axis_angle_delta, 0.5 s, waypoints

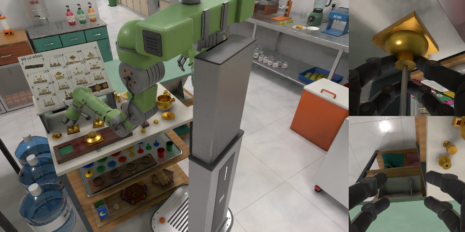R 391 -465 233, 22 -10 -97, 42 91 0, 45, tips 18 -31 147, 18 31 147, -18 30 147, -18 -31 147. L 671 262 93, 51 26 -82, -46 89 0, 18, tips 18 15 146, 18 -19 146, -18 -5 146, -18 5 147. Base. Camera -434 659 901, 51 -61 -61, -78 -63 -3

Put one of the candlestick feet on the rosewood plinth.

right position: -0.1 0.1 0.0; rotation: -0.96 -0.29 0.01 0.1; gripper: 4.6; thumb: 0.0 0.0 0.0; index: 0.0 0.0 0.0; middle: 0.0 0.0 0.0; ring: 0.0 0.0 0.0
left position: -7.3 8.9 2.3; rotation: 0.08 -0.05 1.00 5.7; gripper: 0.3; thumb: 0.0 -1.9 -0.9; index: 0.0 2.9 -1.4; middle: 0.0 3.0 -1.9; ring: 0.0 -3.0 -1.9
base: 0.0 0.0 0.0
